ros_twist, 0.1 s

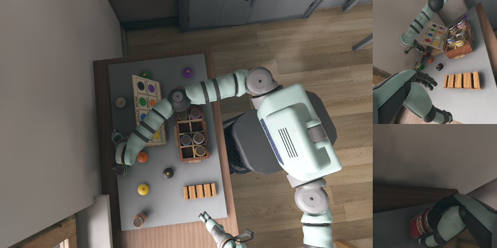R 719 -250 72, 0 0 -100, 31 -95 0, 56, tips 13 5 105, 18 73 105, 3 73 105. L 474 200 164, 0 0 -100, -50 86 0, 59, tips 12 -3 104, 18 -75 105, 3 -75 105. Base. Camera 469 -70 1105, -5 -13 -99, -93 38 0

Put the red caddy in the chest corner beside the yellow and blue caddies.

right_twist: {linear: {x: 0.000, y: 0.000, z: 0.000}, angular: {x: 0.00, y: 0.00, z: 0.00}}
right_gripper: {position: 0.048}
right_thumb: {thumb_x: 0.000, thumb_y: 0.018, thumb_z: 0.000}
right_index: {index_x: 0.000, index_y: -0.015, index_z: 0.000}
right_middle: {middle_x: 0.000, middle_y: -0.019, middle_z: 0.000}
left_twist: {linear: {x: 0.000, y: 0.000, z: 0.000}, angular: {x: 0.00, y: 0.00, z: 0.00}}
left_gripper: {position: 0.060}
left_thumb: {thumb_x: 0.000, thumb_y: 0.000, thumb_z: 0.000}
left_index: {index_x: 0.000, index_y: 0.000, index_z: 0.000}
left_middle: {middle_x: 0.000, middle_y: 0.000, middle_z: 0.000}
cmd_vel: {linear: {x: 0.000, y: 0.000}, angular: {z: 0.00}}
